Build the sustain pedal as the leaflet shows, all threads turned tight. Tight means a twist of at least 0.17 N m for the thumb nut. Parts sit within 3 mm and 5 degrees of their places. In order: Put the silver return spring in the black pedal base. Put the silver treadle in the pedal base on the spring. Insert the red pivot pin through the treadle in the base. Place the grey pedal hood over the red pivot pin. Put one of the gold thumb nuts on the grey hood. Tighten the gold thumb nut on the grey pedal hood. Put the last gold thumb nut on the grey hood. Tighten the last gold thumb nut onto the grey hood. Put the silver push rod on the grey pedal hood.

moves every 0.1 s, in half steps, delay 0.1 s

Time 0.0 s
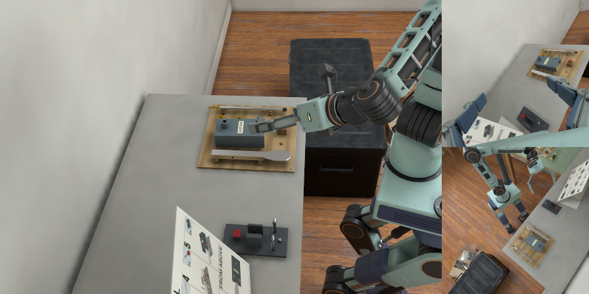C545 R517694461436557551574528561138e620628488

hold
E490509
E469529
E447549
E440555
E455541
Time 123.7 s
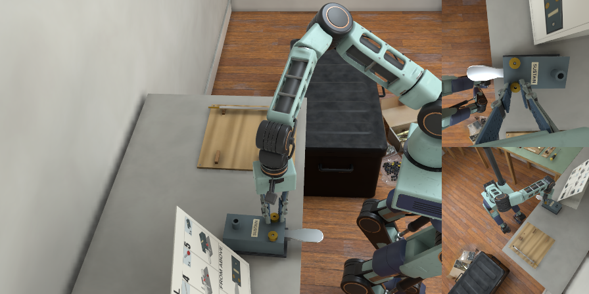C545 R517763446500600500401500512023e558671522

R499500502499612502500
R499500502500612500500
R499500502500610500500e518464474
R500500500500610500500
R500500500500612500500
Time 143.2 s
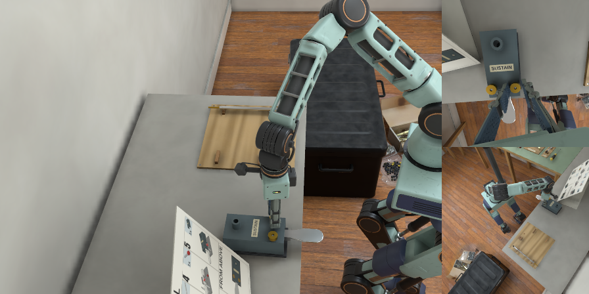C545 R517764446500600500466500594031e562661515

R502502501502390501500
R500502500503390500500e479542527
R500502500503390500500
R499502502501390498500
R500502500503388500500
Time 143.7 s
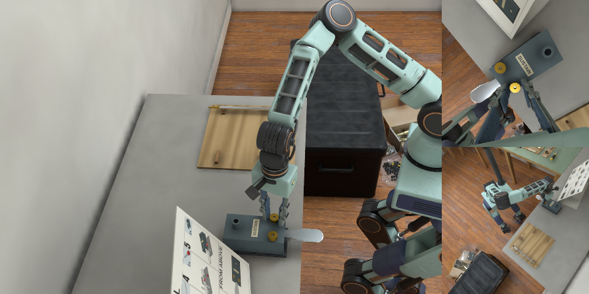C545 R517764446500600500404500528031e558671522

R500500500502388501500e485540519
R500500500502390501500
R499502502503390500500
R500502500503388500500
R500502500501388498500e487538513
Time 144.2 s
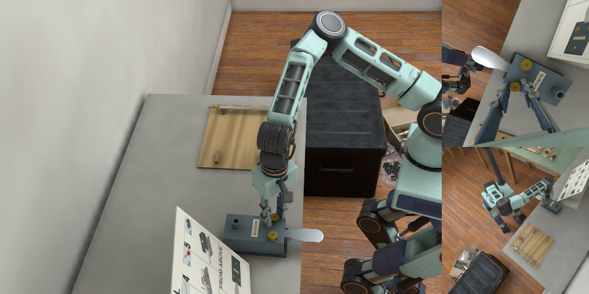C545 R517764446500600500428500430031e554681526

R499500502500390500500
R500500500502388501500
R503500500502390501500e490528502
R501502498503390500500
R499500502503404500483e490530502
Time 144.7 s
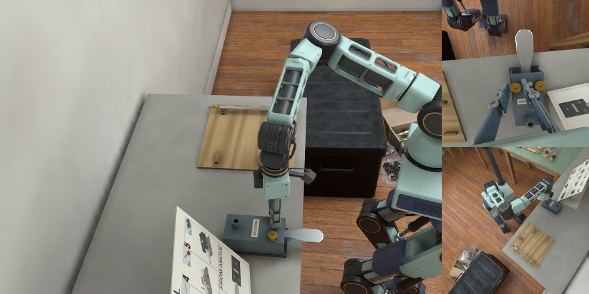C545 R517764446500600500533500406031e551690528

R500500500500482500500
R500502500500566500500
R499500502500606500500
R497500503500612500500e509470495
R497500503499612502500
